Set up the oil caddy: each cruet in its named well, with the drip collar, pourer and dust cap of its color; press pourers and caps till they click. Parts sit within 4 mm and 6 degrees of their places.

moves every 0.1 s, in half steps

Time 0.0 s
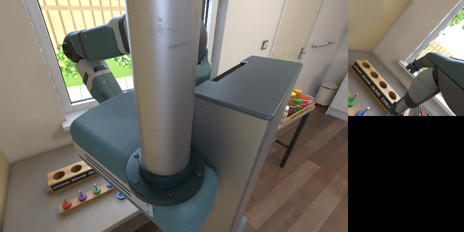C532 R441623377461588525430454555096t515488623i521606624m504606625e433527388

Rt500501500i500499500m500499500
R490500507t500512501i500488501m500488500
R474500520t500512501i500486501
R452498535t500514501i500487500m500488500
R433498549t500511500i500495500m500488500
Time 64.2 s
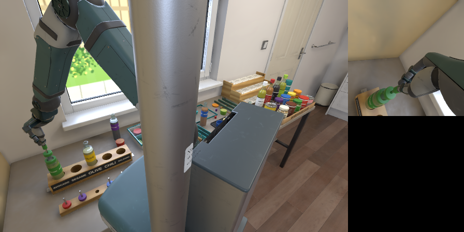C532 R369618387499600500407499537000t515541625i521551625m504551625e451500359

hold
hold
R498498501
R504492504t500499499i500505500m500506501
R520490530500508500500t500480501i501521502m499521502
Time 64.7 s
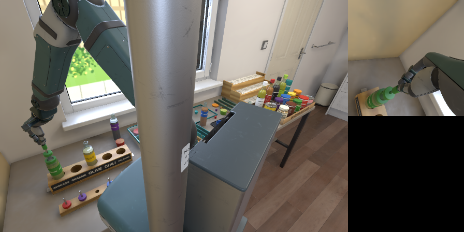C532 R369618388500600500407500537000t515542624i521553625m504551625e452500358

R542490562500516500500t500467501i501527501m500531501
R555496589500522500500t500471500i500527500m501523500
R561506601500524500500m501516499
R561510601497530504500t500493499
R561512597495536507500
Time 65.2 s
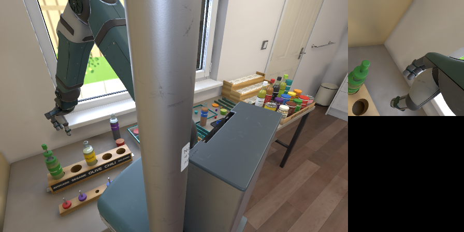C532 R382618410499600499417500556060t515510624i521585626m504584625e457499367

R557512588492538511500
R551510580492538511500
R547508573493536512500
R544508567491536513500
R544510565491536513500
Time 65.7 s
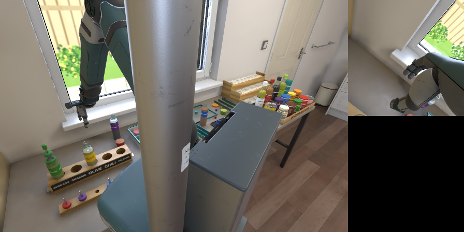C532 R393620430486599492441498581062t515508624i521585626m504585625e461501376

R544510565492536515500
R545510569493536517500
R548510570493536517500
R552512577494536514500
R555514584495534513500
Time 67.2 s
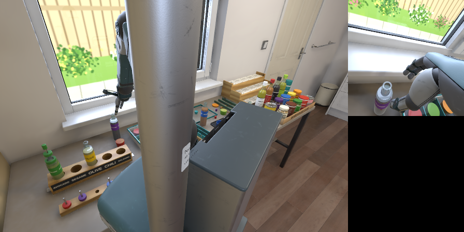C532 R419629476464593499496500600062t515508624i521585626m504585625e469514398

R488504499500498500500t500503500m500499500
R474512497500496500500t501507500i500497500m500498500
R463526498500494500500t500502500i500500499m500499500
R459540498500494500500t500505500i500497500m500498500
R472558498t500499500
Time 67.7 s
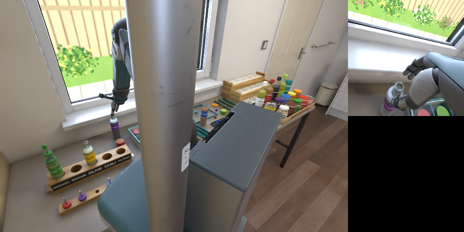C532 R411636475464593497492500600055t515513624i521583625m504583625e465519400

R490570498
R499568498
R500554500
R500536500
R500522500
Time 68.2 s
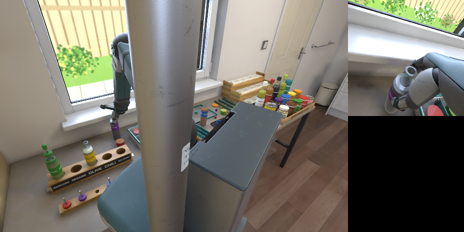C532 R411651475463593497492500600055t515512624i521582626m504583625e462530405

hold
hold
hold
hold
Rt500512500i500488500m500488500
hold
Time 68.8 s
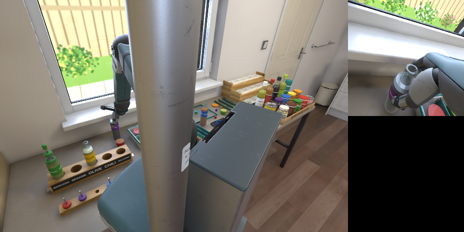C532 R411651475463593497492500600044t515517625i521576626m504576626e462531405

R500500500t500507500i500496500m500493500
Rt500505499i500497499m500501499
R500500500500500500500t501514497i500491497m500498498
Rt502523494i499485496m500494497
R500494500t502521495
R500480500t502523495i499483497m500491499
R502460499t502522495
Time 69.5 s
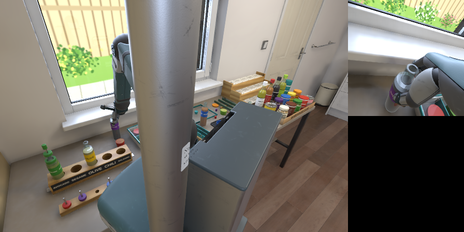C532 R411650475463593497492500600039t515520624i521574625m504574625e462530405

R503440496
R506418486i500484496m501493498
R512400470500498500500
R520402446
R530420420499494498500
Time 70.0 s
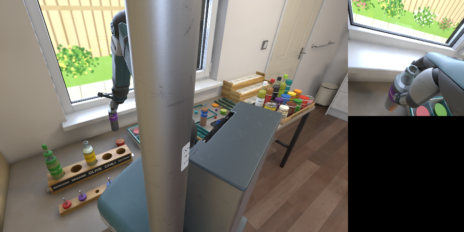C532 R414629469463593497491500600038t515520624i521573625m504574625e467512395

R536448402500492496500
R540476391500492496500
R539498389498492496500
R540514391498492496500
R535526404499494498500
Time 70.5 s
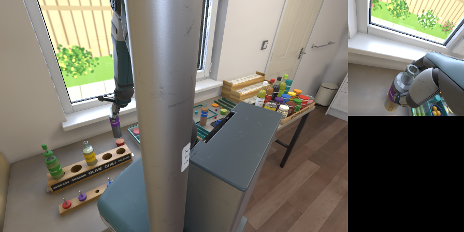C532 R426623441467594495484499599038t515520624i521573625m504574625e474497381

R526534427499496498500
R514536453
R506532477
R502520490
R501508497500500500500
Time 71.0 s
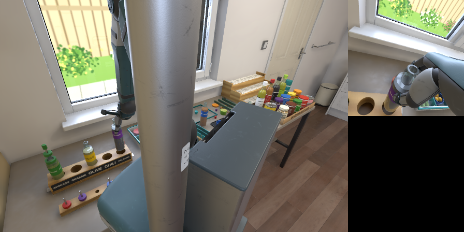C532 R430631430467594494482500598038t515520624i521573625m504574625e472499382

hold
hold
hold
R499504498
R499510498
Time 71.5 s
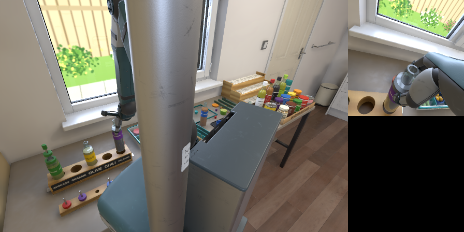C532 R430632429467594494482500598038t515520624i521573625m504574625e471500383

R497514499
R498514501
R500516500
R502522499
R502534499
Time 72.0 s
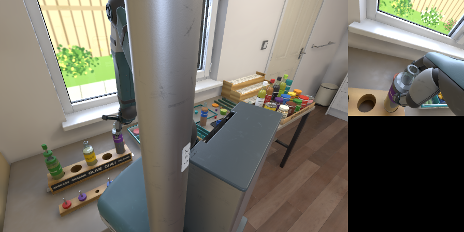C532 R430638430467594494482500598038t515520624i521573625m504574625e469503386

R500542500
R500544500
R500542500
R500532500
R500520500t503523494
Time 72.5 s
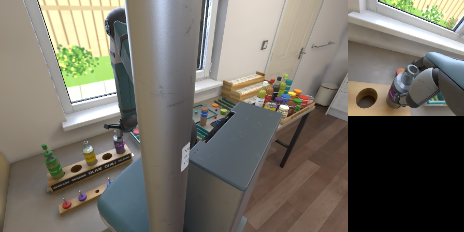C532 R430649430467594494482500598038t515520624i521573625m504574625e464513393

hold
R502502499
hold
hold
Rt502518496i499488497m500495498
R499496498t501506499i500496499m500498499
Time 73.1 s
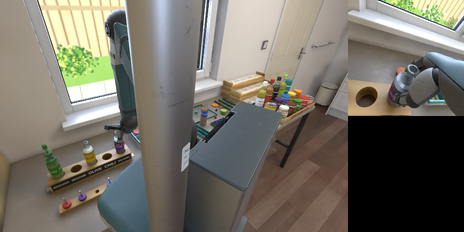C532 R430649430467594494482500598039t515520624i521574625m504574625e463514394

Rt500499500i500501500m500501500
R500492500t500497500i500503500m500503500
R500476500t500496500i500505500m500505500
R502454499t500489500i500512500m500512500
R506430499i500509500m500509500
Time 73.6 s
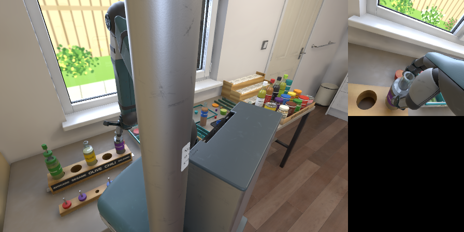C532 R430642429467594494482500598057t515511624i522583626m504583625e466509391

R518416500499504498500t500494500i500505500m500505500
R558428500500512500500t500499500
R602448503500524500500
R624466512500530500500
R631478522499534498500
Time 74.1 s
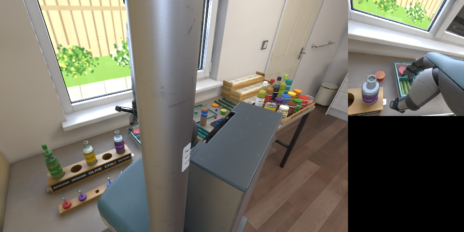C532 R452627432466594501501500600063t515508624i522586626m504586625e481495380

R631484531499536498500
R632488537499536498500
R635492534500534496500
R637492528499532494500
R638492517499530494500
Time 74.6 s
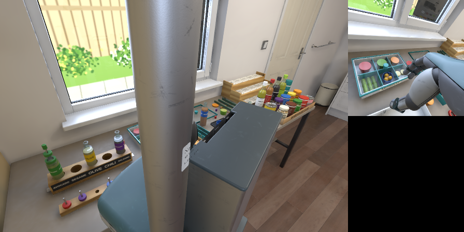C532 R486624441470595510531500595063t515508624i522586626m504586625e497491379

R641494506498530492500
R642496494496530493500
R640496486496530493500
R640496475496530493500
R639496465496530493500
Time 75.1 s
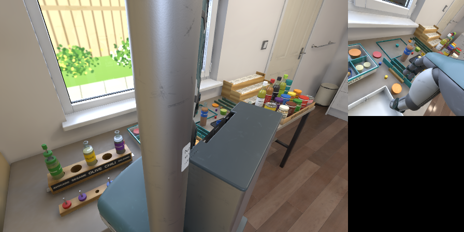C532 R521622439479597514556500583063t515508624i522586626m504586625e510490376

R636494455496530493500
R632494450495528494500
R633496452495528494500
R635498458496530496500
R637498466496528496500
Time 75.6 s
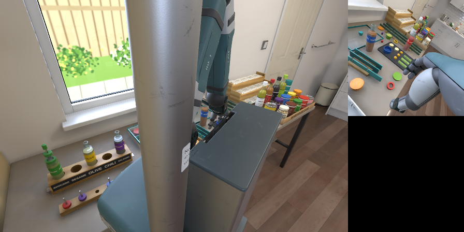C532 R556621429486598515576501565063t515508624i522586626m504586625e521489370

R641498475496528497500
R640498482499526498500
R635500484499524498500
R616504487499520498500
R593506490499514498500
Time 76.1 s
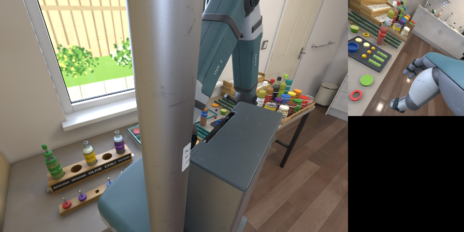C532 R588621427490598516588501547063t515508624i522586626m504586625e534494370

R564506493501510497500
R539506494501506497500
R518506496
hold
hold
R502500499
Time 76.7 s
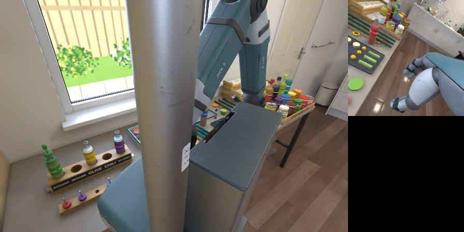C532 R595622426492598517590500544063t515508624i522586626m504586625e539497371

hold
B500500505
B500500513
B500500523
R498500501 B500500531
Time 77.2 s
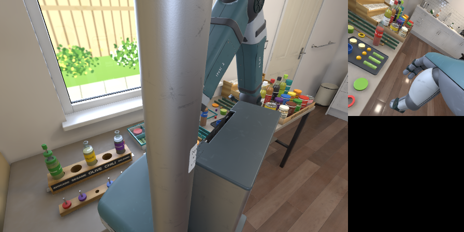C532 R591622430491598516587500549063t515508624i522586626m504586625e538497371

B500500540
B500500547
B500500555
B500500561
R498500501 B500500567
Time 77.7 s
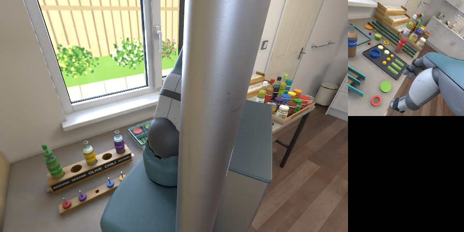C532 R569622444488598514576500565063t515508624i522586626m504586625e530497375

B500500572
B500500576
B500500579
B500500581
B500500582
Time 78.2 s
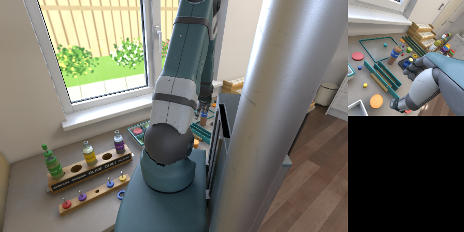C532 R533622455484598510554500584063t515508624i522586626m504586625e516497378

B500500582
B500500581
B500500579
B500500575
B500500571
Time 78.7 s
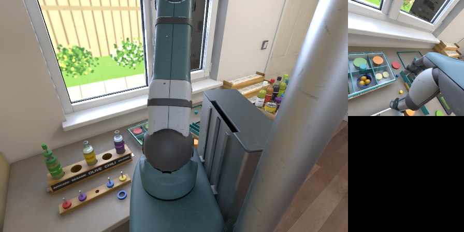C532 R496622455482598505527500596063t515508624i522586626m504586625e501497377

B500500566
B500500560
B500500553
B500500546
B500500538
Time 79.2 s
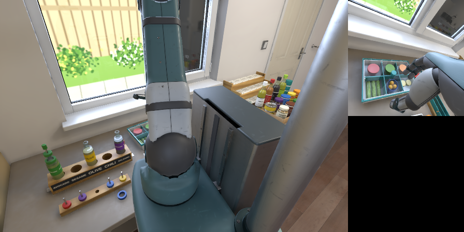C532 R470622449481598501506500600063t515508624i522586626m504586625e491497373

R500498500 B500500529
B500500520
R502500499 B500500511
R503500501 B498500503
B493500499
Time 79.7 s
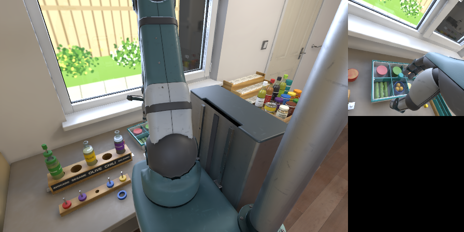C532 R465622447481598501501500600063t515508624i522586626m504586625e489497371

B484500499
B474500499
B465500500
B458500500
B451500500
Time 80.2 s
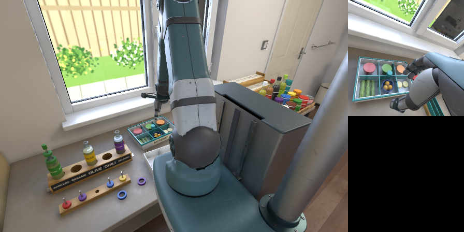C532 R481622455481598501501500600063t515508624i522586626m504586625e502497378

R500500500 B444500499
B439500499
B435500499
B433500500
B431500500
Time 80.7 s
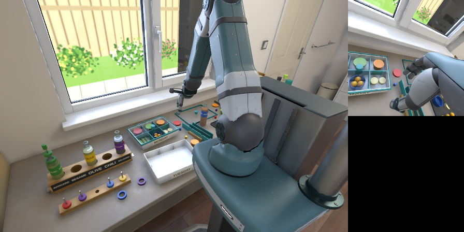C532 R512622469481598500502500600063t515508624i522586626m504586625e532497392

B430500500
B431500499
B434500499
B437500499
B441500500
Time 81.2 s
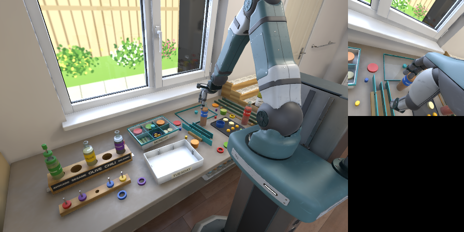C532 R545622485481598500502500600063t515508624i522586626m504586625e566497408

B447500500
B454500500
B461500499
B469500500
B478500500
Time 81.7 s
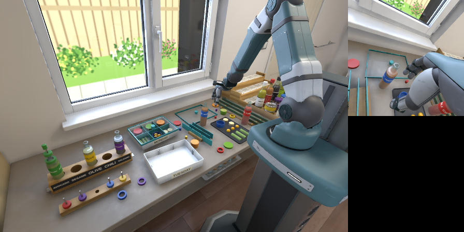C532 R565622494481598500502500600063t515508624i522586626m504586625e587497418

B487500500
B495500498
B500500491
B501500477
B500500462
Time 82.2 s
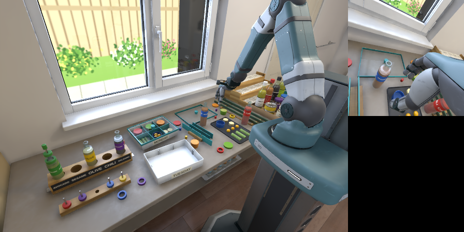C532 R572622497481598501506500600063t515508624i522586626m504586625e592497420

R503500501 B500500450
R503500501 B500500440
B500500433
R500500500 B500500428
B500500427
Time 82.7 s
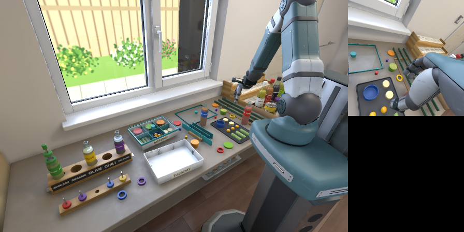C532 R603622504482598506530500595063t515508624i522586626m504586625e602497424

B500500428
B500500432
B500500439
B500500449
B500500462
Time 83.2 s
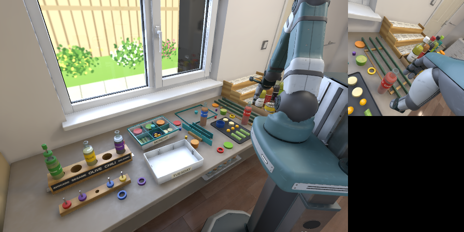C532 R632622503484598510551500586063t515508624i522586626m504586625e614497426

B500500475
R498500501 B500500489
R497500499
hold
hold
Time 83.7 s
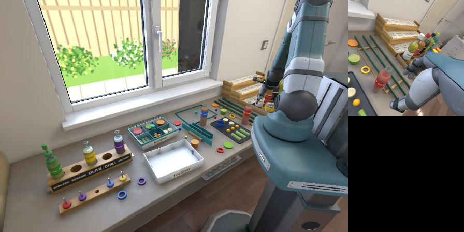C532 R635622503484598510554500584063t515508624i522586626m504586625e616497426

hold
R501496515
R503496532500498500500
R505508551
R507520564500496500500
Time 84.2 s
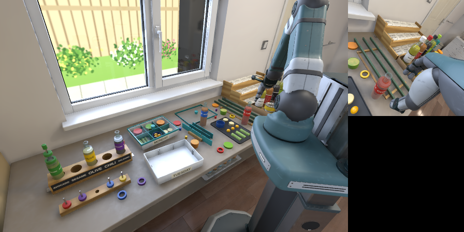C532 R636623511484598510553500585063t515508624i522586626m504586625e616499429

R504528563
R503528552
R503524532
R501518515
R500510504
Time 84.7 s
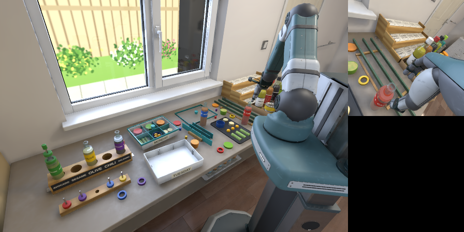C532 R636629521484598510551500586063t515508624i522586626m504586625e618507438

hold
hold
R500500500
hold
R495508503500498500500t500503500i500498500m500499500
R484520508500496500500t501511500i499494500m500496500
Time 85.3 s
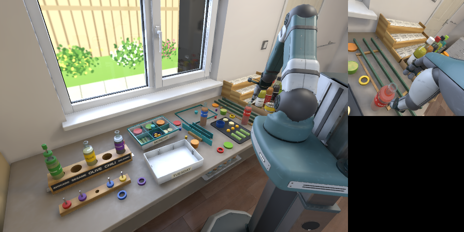C532 R635630521484598510551500586060t515510624i521584626m504585625e618508439

R481540512500496500500t500505500i499497500m500498500
R487564509500496500500t500513498i500492499m500495499
R494576505t499496500i500501500m500499500
R496572502t500495500
R498556501
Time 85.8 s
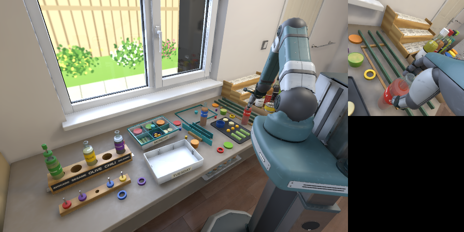C532 R633648523483598509549500587053t515513624i521582626m504582625e619519447

R499538498
R501520497
R502506499
hold
R500500500
hold
Rt500512500i500488500m500488500
